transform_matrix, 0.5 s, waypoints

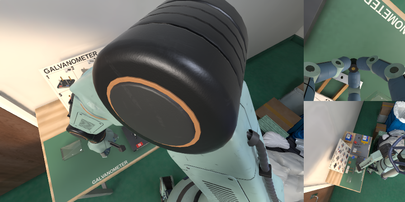R 209 383 60, 1 2 -100, -54 84 1, 11, tips 0 -14 146, 11 6 146, -12 6 146. Base. Camera 40 206 677, 53 -4 -85, -7 -100 0
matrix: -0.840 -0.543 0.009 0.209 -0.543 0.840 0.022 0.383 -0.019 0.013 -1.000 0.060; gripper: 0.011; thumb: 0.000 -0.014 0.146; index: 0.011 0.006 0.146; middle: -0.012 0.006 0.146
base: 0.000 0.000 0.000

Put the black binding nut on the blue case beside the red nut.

matrix: -0.710 -0.703 0.032 0.265 -0.702 0.711 0.044 0.259 -0.054 0.009 -0.999 0.127; gripper: 0.000; thumb: 0.000 -0.007 0.142; index: 0.000 0.000 0.140; middle: -0.001 0.001 0.140
